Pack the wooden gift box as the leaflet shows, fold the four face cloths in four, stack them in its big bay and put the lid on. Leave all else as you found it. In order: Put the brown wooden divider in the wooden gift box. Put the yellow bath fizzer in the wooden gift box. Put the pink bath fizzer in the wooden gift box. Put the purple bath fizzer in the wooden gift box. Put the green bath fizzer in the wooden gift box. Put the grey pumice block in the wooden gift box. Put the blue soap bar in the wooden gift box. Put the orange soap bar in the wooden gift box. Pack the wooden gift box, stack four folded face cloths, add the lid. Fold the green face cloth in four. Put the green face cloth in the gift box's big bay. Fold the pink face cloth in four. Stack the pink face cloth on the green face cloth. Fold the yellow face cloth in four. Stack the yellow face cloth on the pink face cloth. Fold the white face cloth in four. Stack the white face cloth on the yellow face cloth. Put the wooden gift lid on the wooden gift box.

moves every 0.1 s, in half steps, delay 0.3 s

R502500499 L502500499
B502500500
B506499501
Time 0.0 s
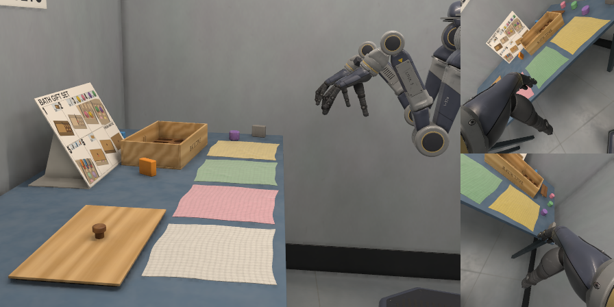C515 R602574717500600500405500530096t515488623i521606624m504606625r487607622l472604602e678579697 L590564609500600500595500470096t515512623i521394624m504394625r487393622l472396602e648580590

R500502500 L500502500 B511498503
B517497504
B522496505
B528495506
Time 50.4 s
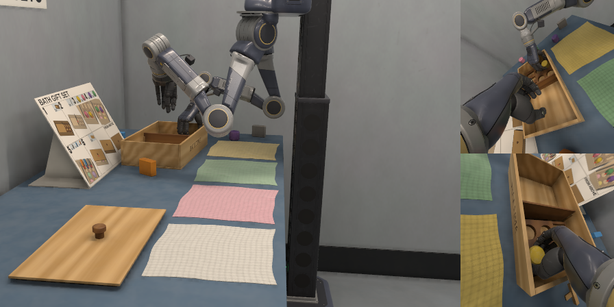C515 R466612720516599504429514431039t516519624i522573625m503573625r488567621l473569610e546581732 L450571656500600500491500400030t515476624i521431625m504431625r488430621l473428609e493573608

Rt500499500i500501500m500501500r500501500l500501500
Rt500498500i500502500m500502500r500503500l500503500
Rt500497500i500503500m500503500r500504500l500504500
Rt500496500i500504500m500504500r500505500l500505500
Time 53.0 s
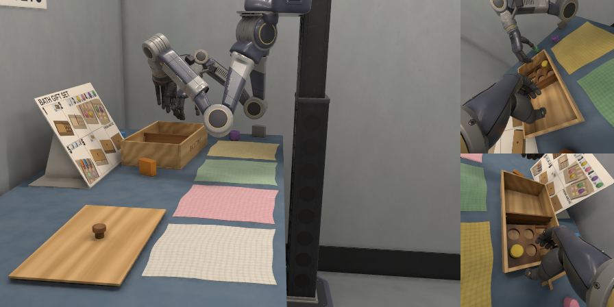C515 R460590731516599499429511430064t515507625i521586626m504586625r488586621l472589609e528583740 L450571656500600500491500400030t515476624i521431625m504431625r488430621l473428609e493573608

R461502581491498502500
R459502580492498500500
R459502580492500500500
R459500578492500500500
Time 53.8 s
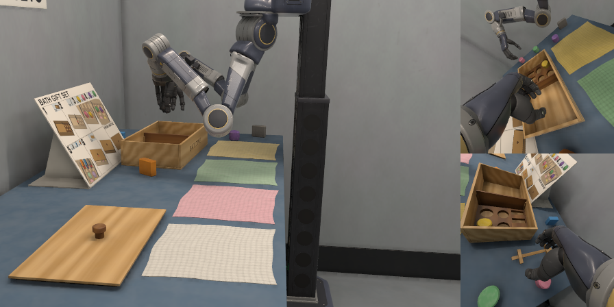C515 R441590766517597485430501428064t515507625i521586626m504586625r488587621l472589609e507576759 L450571656500600500491500400030t515476624i521431625m504431625r488430621l473428609e493573608

R482532537496500501500
R492546516
R499552504
R502548499
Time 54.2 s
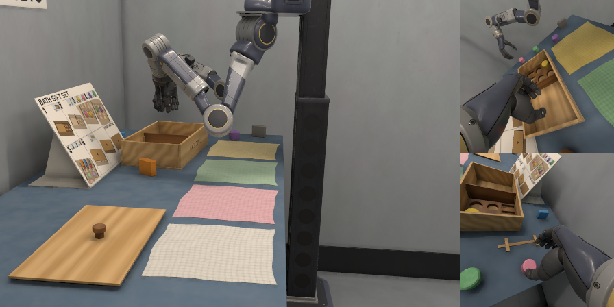C515 R433593780517596479431497428064t515507625i521586626m504586625r488587621l472589609e498569769 L450571656500600500491500400030t515476624i521431625m504431625r488430621l473428609e493573608

R502534499
R502518499
hold
hold
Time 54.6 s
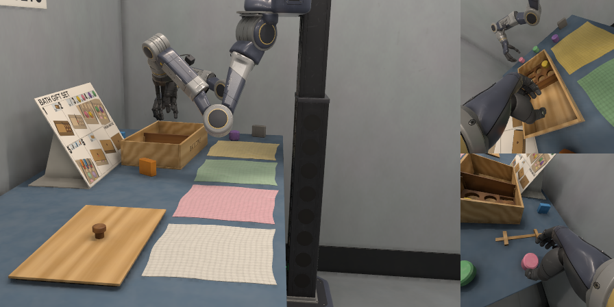C515 R432603782516596479431496428064t515507625i521586626m504586625r488587621l472589609e499569769 L450571656500600500491500400030t515476624i521431625m504431625r488430621l473428609e493573608

R502500500
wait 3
R502506499
R502514499
R504522501
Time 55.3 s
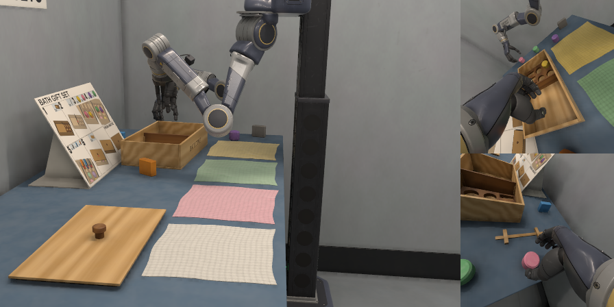C515 R432605782516596479431496428064t515507625i521586626m504586625r488587621l472589609e499569769 L450571656500600500491500400030t515476624i521431625m504431625r488430621l473428609e493573608

R504526501
R504528501502500500500
R504528501
R504522501
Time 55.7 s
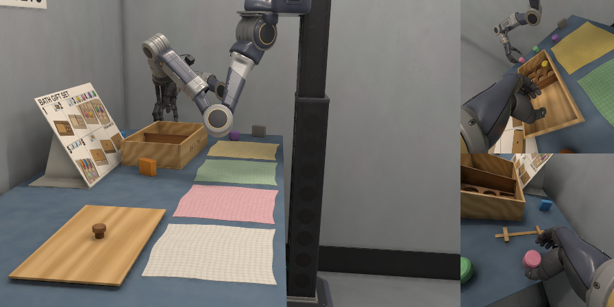C515 R433608782516596479431496428064t515507625i521586626m504586625r488587621l472589609e499570769 L450571656500600500491500400030t515476624i521431625m504431625r488430621l473428609e493573608

R504516501
hold
R502504499
hold
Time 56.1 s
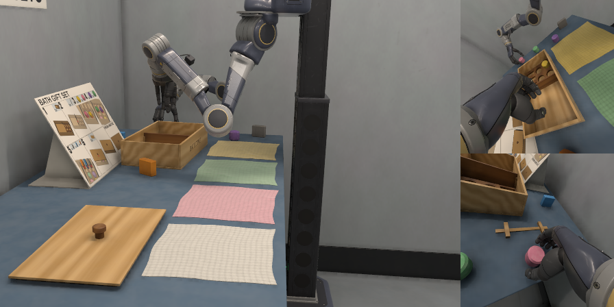C515 R433613782516597480431496428064t515507625i521586626m504586625r488587621l472589609e500570768 L450571656500600500491500400030t515476624i521431625m504431625r488430621l473428609e493573608

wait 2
Rt500504500i500496500m500495500r500495500l500496500
hold
Rt500504500m500495500r500495500l500497500
Rt500504500i500496500m500495500r500495500l500497500
Ri500496500m500495500r500495500l500496500
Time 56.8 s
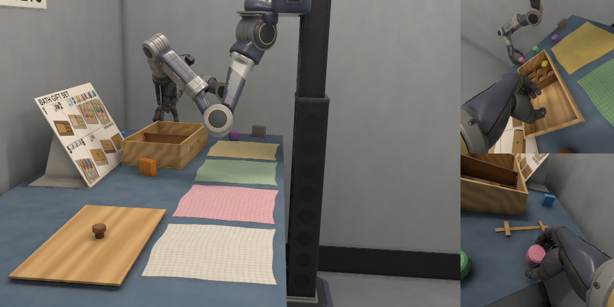C515 R433614782516597480431496428060t515509625i521584626m504584625r488584622l473586610e500570768 L450571656500600500491500400030t515476624i521431625m504431625r488430621l473428609e493573608

Rt500504500i500495500m500495500r500495500
Rt500504500i500495500m500495500r500495500l500497500
Rt500504500i501494500m499500500r500495500l500496500
Rt500504500i501494500r500495500
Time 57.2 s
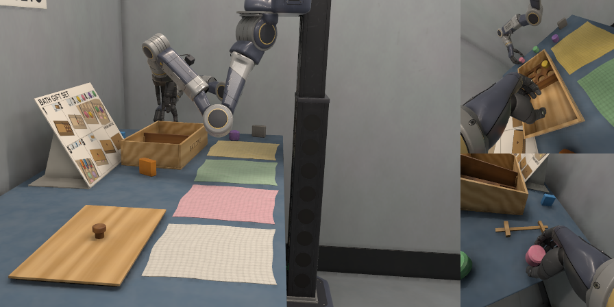C515 R433614782516597480431496428050t515514625i520579626m504578625r488577622l473581610e500570768 L450571656500600500491500400030t515476624i521431625m504431625r488430621l473428609e493573608

Rt499505500i500494500m500502500r500495500l500497500
Rt499505500i500499500r500495500l500497500
Rt500504499i500496499m500498499r500497500l500493500
Rt501510498i500493498m500496499
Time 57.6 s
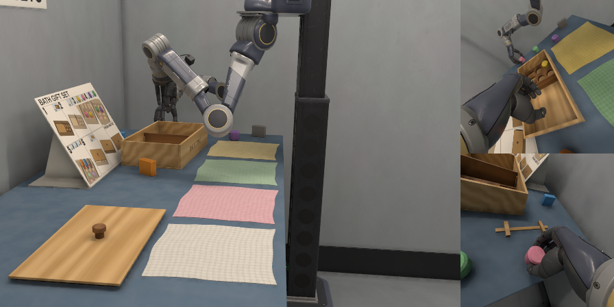C515 R433614782516597480431496428043t515517625i521573626m504577626r488572622l473577610e500570768 L450571656500600500491500400030t515476624i521431625m504431625r488430621l473428609e493573608

Rt502516497i499489498m500495499
Rt502517497i499489498
Rt502517496i499487497m500496499r500499500l500499500
Rm500495499l500498500
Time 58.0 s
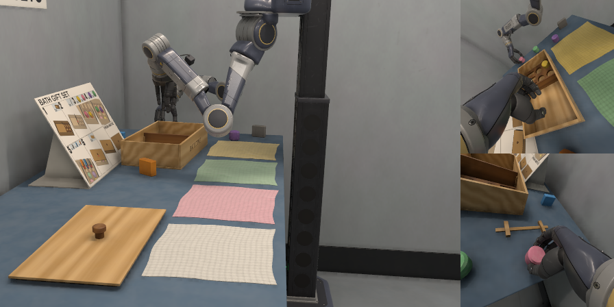C515 R433614782516597480431496428040t515519624i522573626m504575625r488568622l473571610e500570768 L450571656500600500491500400030t515476624i521431625m504431625r488430621l473428609e493573608

hold
hold
R502490500
R502476500500500498500
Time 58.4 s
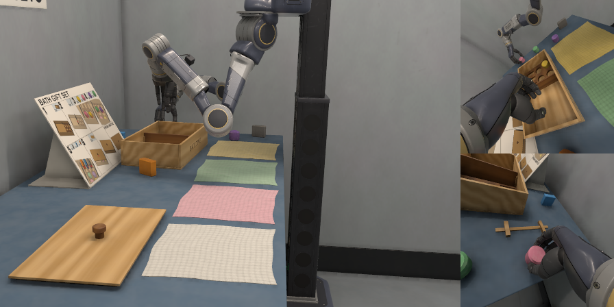C515 R433614782516597480431496428038t515520624i521573626m504574625r488567621l473569610e500570768 L450571656500600500491500400030t515476624i521431625m504431625r488430621l473428609e493573608

R502460499
R503448497
R504432491
R506422485
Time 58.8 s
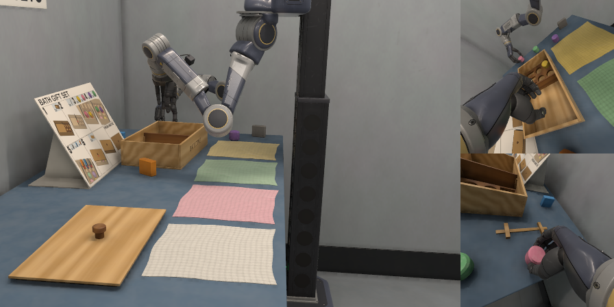C515 R433611782517597480431497428038t515520624i521572625m504574625r488567621l473569610e500570768 L450571656500600500491500400030t515476624i521431625m504431625r488430621l473428609e493573608

R507422479
R512432470498498500500
R521456450
R529480429
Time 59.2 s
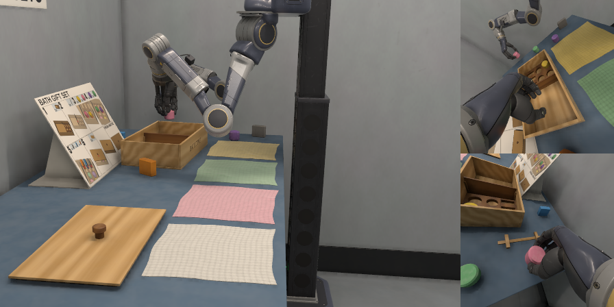C515 R434593779517597480431497428038t515520624i521572625m504574625r488567621l473569610e499569768 L450571656500600500491500400030t515476624i521431625m504431625r488430621l473428609e493573608

R531494417
R534500416
R534500416
R532500415
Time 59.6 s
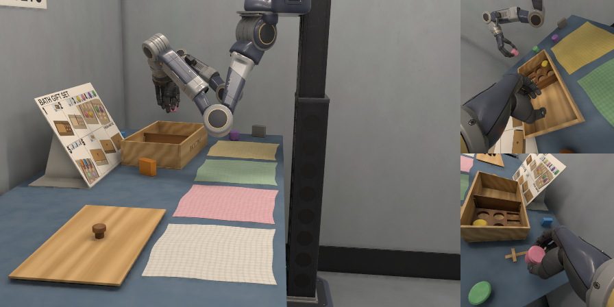C515 R438587767517597480431497428038t515520624i521572625m504574625r488567621l473569610e501572764 L450571656500600500491500400030t515476624i521431625m504431625r488430621l473428609e493573608

R532500415
R534500416
R534500416
R534500416
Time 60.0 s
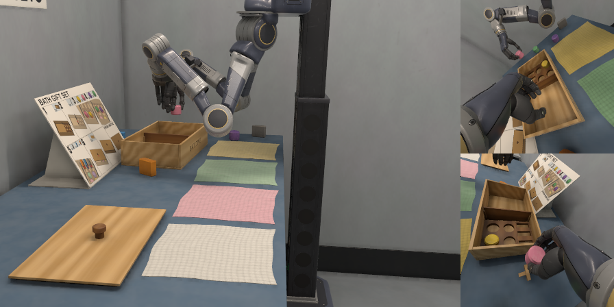C515 R445587749517597480431497427038t515520624i521572625m504574625r488567621l473569610e509579753 L450571656500600500491500400030t515476624i521431625m504431625r488430621l473428609e493573608

R534500416
R534500416
R534502416
R533502418
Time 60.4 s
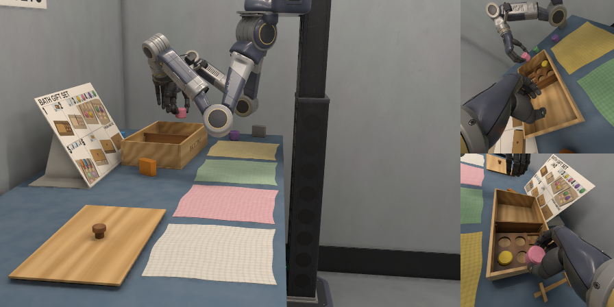C515 R453587730517596480431497428038t515520624i521572625m504574625r488567621l473569610e518582745 L450571656500600500491500400030t515476624i521431625m504431625r488430621l473428609e493573608

R528510431
R522522446
R516536463
R510546478
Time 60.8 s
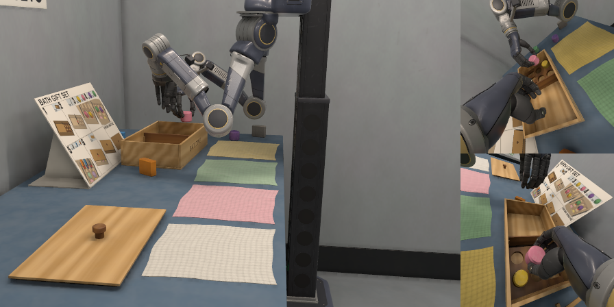C515 R460587712517596480431497427038t515520624i521572625m504574625r488567621l473569610e528583740 L450571656500600500491500400030t515476624i521431625m504431625r488430621l473428609e493573608

R507542487
R506530493
R503514497
hold
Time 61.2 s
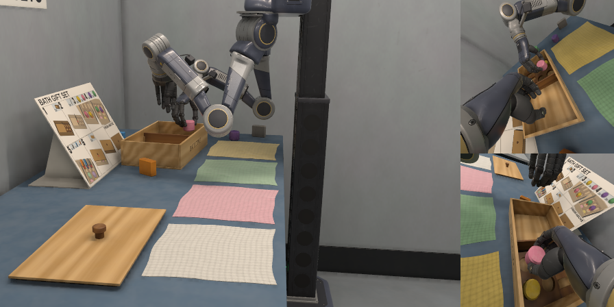C515 R463595704517596480431497427038t515520624i521572625m504574625r488567621l473569610e536583737 L450571656500600500491500400030t515476624i521431625m504431625r488430621l473428609e493573608

hold
hold
R502502500
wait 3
R502506500
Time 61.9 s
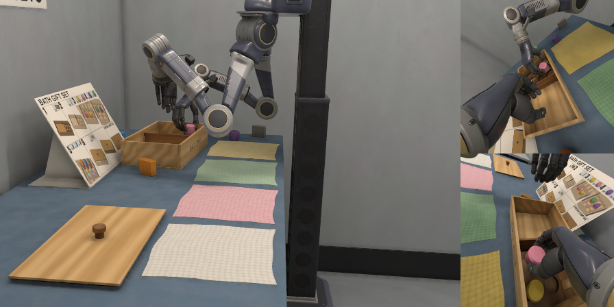C515 R463598703517596480431497427038t515520624i521572625m504574625r488567621l473569610e539583736 L450571656500600500491500400030t515476624i521431625m504431625r488430621l473428609e493573608

R502514500500502500500
R502522500
R500526502501502502500
R500526502
R502526500
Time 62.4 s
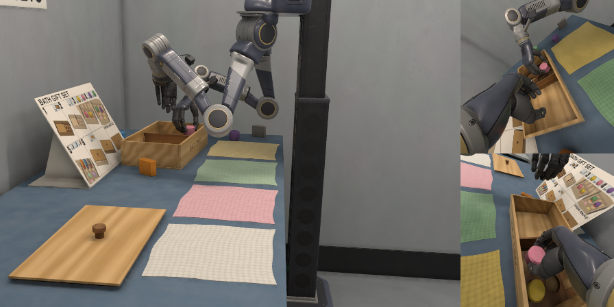C515 R463600703517596479431497428038t515520624i521572625m504574625r488567621l473569610e540583736 L450571656500600500491500400030t515476624i521431625m504431625r488430621l473428609e493573608

R502526500
R502522500500500500500
R502518500
R502514500
